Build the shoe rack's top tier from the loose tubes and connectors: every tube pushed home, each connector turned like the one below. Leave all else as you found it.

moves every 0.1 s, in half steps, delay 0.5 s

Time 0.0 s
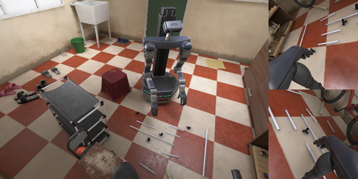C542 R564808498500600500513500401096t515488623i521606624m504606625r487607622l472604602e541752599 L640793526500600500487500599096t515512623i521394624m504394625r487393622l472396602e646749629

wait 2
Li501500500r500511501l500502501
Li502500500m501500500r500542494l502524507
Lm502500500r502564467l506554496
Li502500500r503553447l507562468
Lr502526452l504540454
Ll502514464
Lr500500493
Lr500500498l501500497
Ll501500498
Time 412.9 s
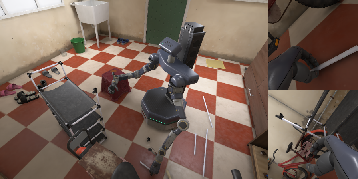C542 R457723488557489418419511442032t516523625i524571626m506570625r490540566l478539559e511743590 L547841352498600497553503585007t515466625i525445626m506443626r490457556l478458551e605735407

R518536462502504488500 L463440551531500511500
R518536462503504486500 L454442561535500511500e451404458
R517532464503502488500 L451446564535500511500e447414468
R516524471502502490500 L461460551528500510500e449432478
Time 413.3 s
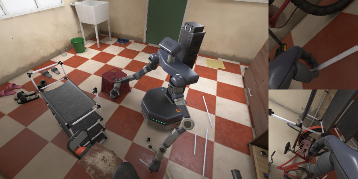C542 R461731479554485417420520444032t516523625i523571626m506570625r490540566l478539559e513746587 L545829354497600499553502585007t515466625i525445626m506443626r490457555l478458550e611725402

R511516480 L472472536518500507500e448446485
R509512485500502496500 L478476529513500505500e459460491
R505512487500502496500e503502497 L479476528513500505500e488482498
R509514485500500496500 L478478531515500504500e523508503
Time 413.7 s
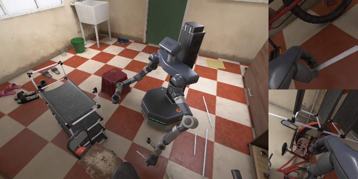C542 R465739470550481416421529446032t516523625i523571626m506570625r490540566l478539559e515749583 L537816366490597521553487584007t515466625i525445626m506443626r490457555l478458550e607707393

R511520476501502493500 L468466546523500508500e555538511
R516530467502502488500 L455454563532500513500
R519534464501502487500 L450446567536500513500
R518536462501504487500 L449446570536500513500
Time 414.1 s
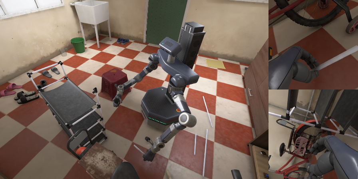C542 R467742466549480415422533447032t516523625i524571626m506570625r490540566l478539559e516750581 L531810373486593533554480582007t515466625i525445626m506443626r490457555l478458550e598695390

R518536462503504488500 L448446572534500514500
R518534462503502488500 L447448570533500512500e498524505
R518534462502502488500 L449448570535502511500e491524504
R518534462502504488500 L449448570536502513500e489528505
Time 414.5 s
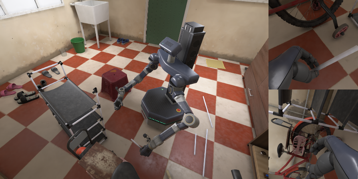C542 R470748460546477414424539448032t516523625i524571626m506570625r490540566l478539559e516751578 L522802386479584551556468576007t515466625i525445626m506443626r490457555l478458550e607700392

R518534462503504488500 L448450572536500513500
R520534461503504488500 L448450572534500514500
R518534462501504487500 L448450572534500514500
R519532464502502488500 L451452569533500512500e475532508
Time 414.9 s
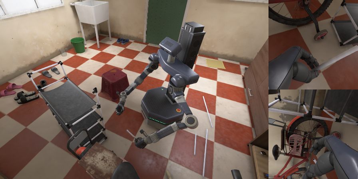C542 R474756451542474413427547451032t516523625i524571626m506570625r490540566l478539559e517753572 L510789402472566570560455566007t515466625i525445626m506443626r490457555l478458550e609706393

R512520477501502493500 L469468544522500506500e483518505
R503506492 Le493508503
hold
hold
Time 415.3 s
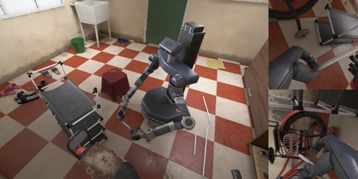C542 R477763443538473412430554453032t516523625i524571626m506570625r490540566l478539559e518755566 L500779416468545583565446554007t515466625i525445626m506443626r490457555l478458550e606713395

hold
hold
hold
R501496502 Lt503488497m499506497
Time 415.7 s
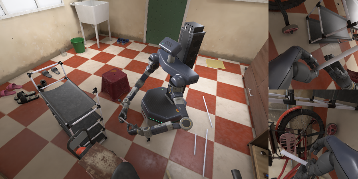C542 R480768438535471411432558455032t516523625i524571626m506570625r490540566l478539559e520755561 L493772425466529590568441545007t515466625i525445626m506443626r490457555l478458550e603717396

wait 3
R511488480496502502500
R523478462493504505500
R523482466
R511490480
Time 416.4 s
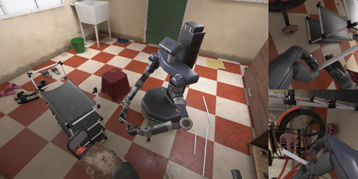C542 R480767438535471411432558455032t516523625i524571626m506570625r490540566l478539559e519755562 L493772425466529589568441545007t515466625i525445626m506444625r490457555l478458550e603717396

R506492484
R504494485
R505496491 Lt501487496i498508497
hold
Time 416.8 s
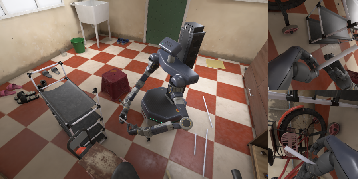C542 R482765434534470411431556454032t516523625i524571626m506570625r490540566l478539559e521755558 L493772425466529589568441545007t515466625i525445626m506444625r490457555l478458550e603717396

hold
Rt499506500i500494500m500495501
hold
Rt500506500i500494500m500495500
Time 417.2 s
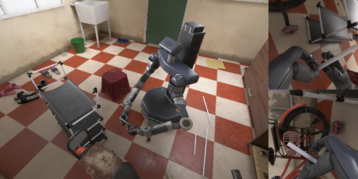C542 R484763429534469411430555454032t516523625i524571626m506570625r490540566l478539559e520755556 L493772425466529589568441545007t515466625i525445626m506444625r490457555l478458550e603717396

Rt500505500i500494500m500494500
Rt500505500i500494500m500494500
Rt500505500i500494500m500494500
Rt500506500i500494500m500494500
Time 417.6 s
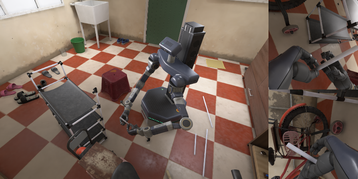C542 R484763429534470411430555454030t515524625i524570626m506569625r490540566l478539559e520755555 L493772425466529589568441545007t515466625i525445626m506444625r490457555l478458550e603717396

Rt500502499i500499499m500498499
Rt501508497i499496498m500496498r500500499
Rt502517494i499493497m499493496r500500497l501501498
Rt502522491i498490496m499490495
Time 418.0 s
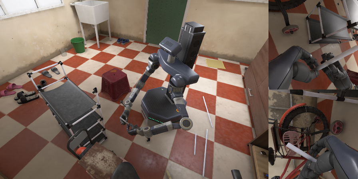C542 R484763429534470411430555454015t515531625i524561626m506562626r490540566l478539559e520755555 L493772425466529589568441545007t515466625i525445626m506444625r490457555l478458550e603717396

Rt503526489i498487495m499488494r500500497l501501497
Rt503526489r500500497
Rt503526489i497486495m499487494l500500498
Rr500500497l500500498
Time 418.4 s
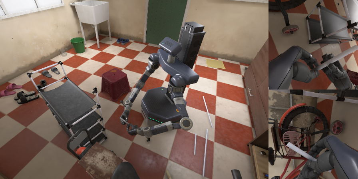C542 R484763429534469411430555454010t515533625i524558625m507558625r490540566l478539559e520755555 L493772425466529589567441545007t515466625i525445626m506444625r490457555l478458550e603717396

Rt503525489i497487495m499488494l500500498
Rt503524490i498488495m499489494r500501497l500501498
R500498500t502522491i499489495r500501497l500501498
Rt502521492i499489496m499490495l500501498
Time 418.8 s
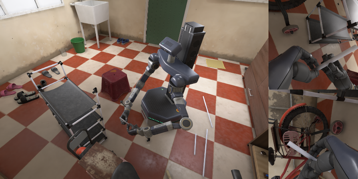C542 R484763429534469411430555454007t515536624i524557625m507557625r490540562l479540556e520755555 L493772425466529589567441545007t515466625i525445626m506444625r490457555l478458550e603717396

Ri499490496r500501498l500501498 Li497508497m500504498
hold
Rt502521492r500501499
Rr500501499
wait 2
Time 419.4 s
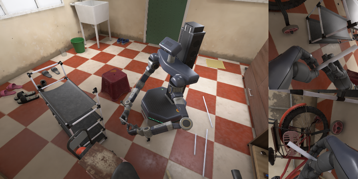C542 R484763429534469411430555454007t515535624i523557625m506557625r490541558l478541553e520755555 L493772425466529589567441545007t515466625i525445626m506444625r490457555l478458550e603717396

Lt500494498i499504499m500502499
Lt499500500i500501500m500501500
Lt500502500i500498500m500498500
Lt500503500i500497500m500497500
Lt500503500i500496500m500496500
Lt500506500i500490500m500492500r500501502l500501501
Lt501508499i500487499m500489500r500504504l501503503
Li500490499r500501505l500502504
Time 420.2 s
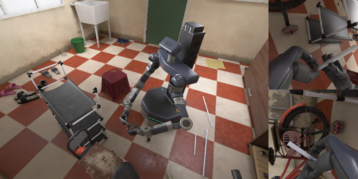C542 R484763429534470411430555454007t515535624i524557625m506557625r490542556l478542551e520755555 L493772425466529589568441545008t515467625i524444626m506443625r490457555l478458550e603717396

Lr500501503l501502506
Lt500501500r500500506
Ll501500504
Lr500501505
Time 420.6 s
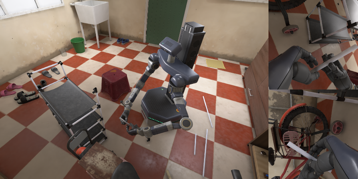C542 R484763429534469411430555454007t515535624i524557625m506557625r490542556l478542551e520755555 L493772425466529589568441545017t514471625i524440626m506439625r490457556l478458551e603717396

Lr500500502l500500502
Lr500500501
hold
hold
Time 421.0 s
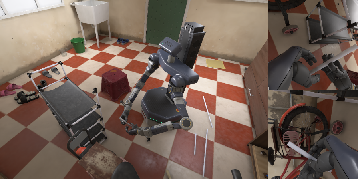C542 R484763429534470411430555454007t515535624i524557625m506557625r490542556l478542551e520755555 L493772425466529589568441545032t515477624i524430625m506430625r490459562l478461557e603717396

Le502512506
L499498503e509532516
Le511548526
Le512554532
Le509554535
Le505554537
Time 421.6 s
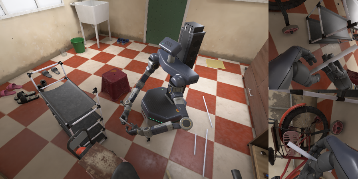C542 R484763429534470411430555454007t515535624i524557625m506557625r490542556l478542551e520755555 L493772425466529589568441545032t515477624i524430625m506430625r490460566l478461559e603717396

Le500554541
Le497554543
Le493550544
Le489548546
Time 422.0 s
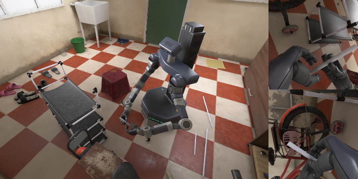C542 R484763429534470411430555454007t515535624i524557625m506557625r490542556l478542551e520755555 L493772425466529589568441545032t515477624i524430625m506430625r490460566l478461559e605726401

Le484546548
Le481542547
Le478538546
Le477534547
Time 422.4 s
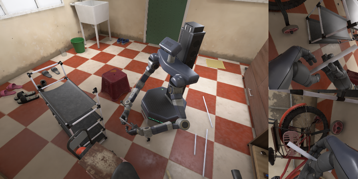C542 R484763429534470411430555454007t515535624i524557625m506557625r490542556l478542551e520755555 L493772425466529589567441545032t515477624i524430625m506430625r490460566l478461559e605738410

Rt501520492i498489496m500491496r499501500 Le474530546
Le474526541
Le473522540
L502496495t500501500i500499500m500499500e476516530
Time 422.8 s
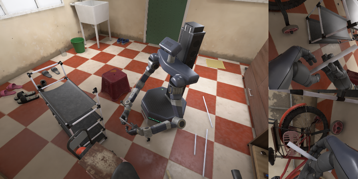C542 R484763429534470411430555454007t515535624i524557625m506557625r490542556l478542551e520755555 L493772425466529589567441545032t515477624i524430625m506430625r490460566l478461559e602748420

L507492482e485506511
R501498502 L517492469
L528494460496500500500
R500494504 L536502463490498498500
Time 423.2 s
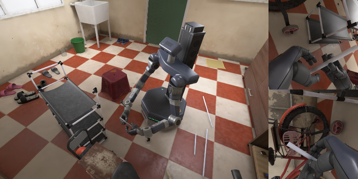C542 R484763429534470411430555454007t515535624i524557625m506557625r490543556l478542551e520755555 L493772425466529589567441545032t515477624i524430625m506430625r490460566l478461559e596755430

R499490507499502503500 L542514476479498492500
R496482511501502508500 L546528496468500487500
R494474516503502516500e487494521 L548538510465498484500
R492468521502504521500e486494528 L548544516465498484500
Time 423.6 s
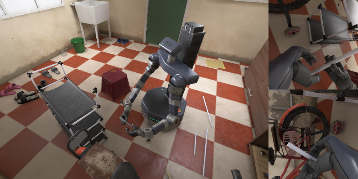C542 R484763429534469411430555454007t514535624i524557625m506557625r489543556l478542551e520755555 L495771420466529589567441545034t515478624i524429625m506429625r490460566l478461559e593757433

R493466525503504523500e487494530 L548544516466500486500
R491462525503504523500e483490531 L548544516466500486500
R491460525501504523500e480486530 L548546516466498486500
R491460525503504523500e478484531 L548544516466498486500
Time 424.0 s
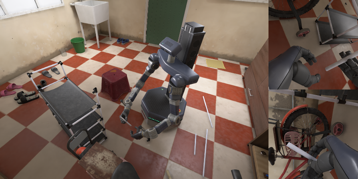C542 R483761431534472410428553456007t514535624i524557625m506557625r489543556l478542551e520755557 L505776416467547582563446556034t515478624i524429625m506429625r490460566l478461559e596758436

R491462525502504521500e477482532 L546544517465498484500
R491460525502504521500e472478531 L549548518465498484500e457482629
R493462525503502523500e470474532 L549550518467500484500e468470623
R493460525503502523500 L550550520467500484500e476460612
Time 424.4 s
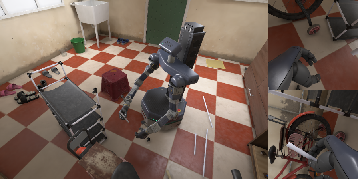C542 R481754436536480409418540459007t514535624i524557625m506557625r489543556l478542551e516753564 L516787419472569566556456570034t515478624i524429625m506429625r490460566l478461559e598763453

R493460525503504523500 L549550518465498484500
R493462525501504523500 L550550520465498484500
R493462525501504523500 L549550518465498484500
R493462525502504521500t503520493 L549550518465498484500
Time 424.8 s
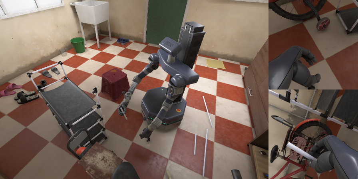C542 R479746441535487407411527462007t514535624i524557625m506557625r489543556l478542551e510749571 L527798422480586546551469580034t515478624i524429625m506429625r490460566l478461559e589761482

R493460525502504521500 L549550518466498486500
R495468519503502518500 L539540516473500488500
L518520507486500493500
R501496502 L504504500
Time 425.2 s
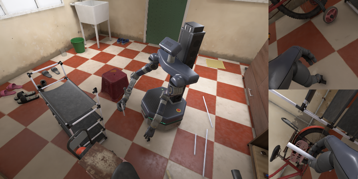C542 R478739446535494406407514465007t514535624i524557625m506557625r489543556l478542551e503742578 L536808425489596525547483586034t515478624i524429625m506429625r490460566l478461559e586752505

hold
hold
hold
Rt502519493i498490496
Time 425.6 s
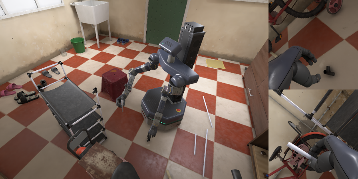C542 R476731451532502405405499468007t515535624i524557625m506557625r489543556l478542551e497732584 L547819428500600501545499589034t515478624i524429625m506429625r490460566l478461559e588742517

R501500497 L499500498
hold
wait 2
L500500500
L500500496 B499498500
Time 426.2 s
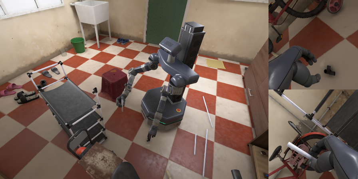C542 R476731451532502405405499468007t515535624i524557625m506557625r489543556l478542551e497732584 L547819428500600500545499589034t515478624i524429625m506429625r490460566l478461559e588741517

L498500490 B498496500
R503498501 L496500486 B496493500
L497500482 B495492500
L495498478 B494490500
L493498475e490514482 B493489500
L495498472e491516480 B492488500
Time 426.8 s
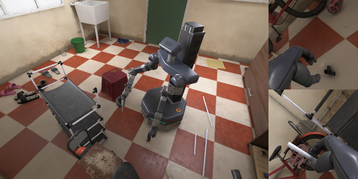C542 R476731451532502405405500467007t515535624i524557625m506557625r489543556l478542551e497732584 L547819427501600501545499589034t515478624i524429625m506429625r490460566l478461559e588742517

L495500472e495518478 B492488500
L495500472e496520476 B492487500
L494498470 B492487500
L495498474 B493488499
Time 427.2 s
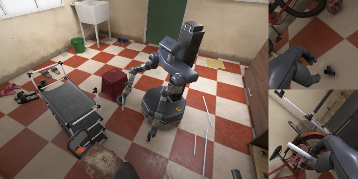C542 R477731456532502405405499468007t515535624i524557625m506557625r489543556l478542551e497732588 L547819428500600501545499589034t515478624i524429625m506429625r490460566l478461559e588745518

L494500476 B494490499
L495500478 B494491500
L497500482 B495492500
L497498488 B496494500
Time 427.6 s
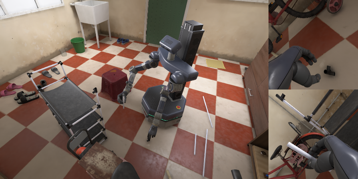C542 R478731462532502405405499468007t515535624i524557625m506557625r489543556l478542551e499732594 L547819428501600500545499589034t515478624i524429625m506429625r490460566l478461559e588749520

L497500493 B498496500
L500500496
hold
hold
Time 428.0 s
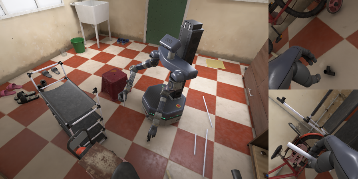C542 R479731468532502405405500468007t515535624i524557625m506557625r489543556l478542551e500732600 L547819428501600500545499589034t515478624i524429625m506429625r490460566l478461559e589752520

hold
L500536500
L499570498
L499568498498498501500
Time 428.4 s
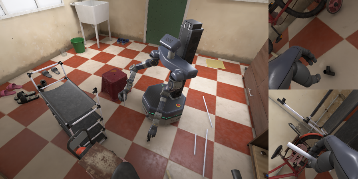C542 R479731469532502405405499468007t515535624i524557625m506557625r489543556l478542551e500732602 L547819428500600500545499589034t515478624i524429625m506429625r490460566l478461559e589753520

Rt503520493 L500550500
L501538502
L500532500
L499526498
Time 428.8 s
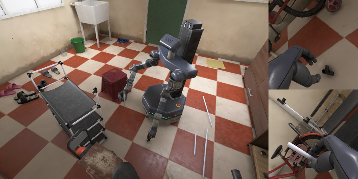C542 R479731469532502405405499468007t515535624i524557625m506557625r489543556l478542551e500732602 L547822428500600501545499589034t515478624i524429625m506429625r490460566l478461559e589754520

L500522500
hold
hold
hold
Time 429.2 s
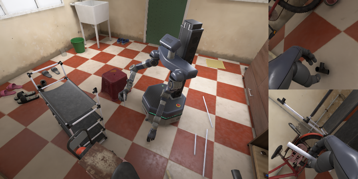C542 R479731469532502405405499468007t515535624i524557625m506557625r489543556l478542551e500732602 L547836428500600500544500590034t515478624i524429625m506429625r490460566l478461559e590755516

L500500500
Lt500495500i500504500m500504500
Li500505500m500505500
Lt500495500i500505500m500505500
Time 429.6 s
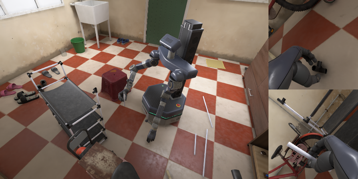C542 R479731469532502405405499468007t515535624i524557625m506557625r489543556l478542551e500732602 L547840428500600500545500590034t515478624i524429625m506429625r490460566l478461559e590756514

Lt500495500i500505500m500505500
Lt500496500i500505500m500505500
Lt500496500i500505500m500505500
Lt500496500i500505500m500505500
Lt500496500i500505500m500505500
Lt500495500i500505500m500505500
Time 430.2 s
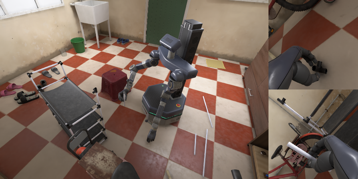C542 R479731469532502405405499468007t515535624i524557625m506557625r489543556l478542551e500732602 L547840428500600500545500590025t515473624i524433625m506433625r490460566l478461559e590756514

Lt499500500i500501500m500505500
Lm500505500
Lt501492498i499505499m500502499
Lt502482494i498509497m500505496r500500497l501500498
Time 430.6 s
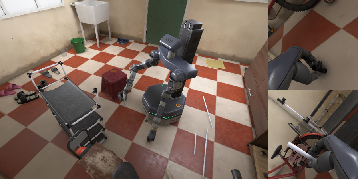C542 R479731469532502405405499468007t515535624i524557625m506557625r489543556l478542551e500732602 L547840428500600500545500590015t515469624i524439626m506439625r490460566l478461559e590756514

Lt502481494
Lt502482494i498509497m500507496r500500497l501499497
Lt502482494i498510496m499508496r500500497l501499497
Li498511496r500500497
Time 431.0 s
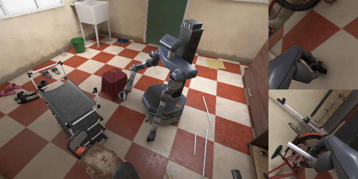C542 R479731469532502405405499468007t515535624i524557625m506557625r489543556l478542551e500732602 L547839428500600500545500590011t515469625i524441626m506444626r490460566l478461559e590756514

Lr500500497l500500498
Lt502481493r500500497l500500498
hold
Lt503480493m500508496r500499497l500499498
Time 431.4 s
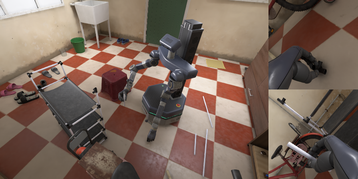C542 R479731469532502405405499468007t515535624i524557625m506557625r489543556l478542551e500732602 L547840428500600500545500590008t515465624i524442626m506443625r490460563l479461557e590756514

Li498511496m500509496l500499498
hold
Lt503479492i497512495r500499499l500499499
Ll500499499e509502496
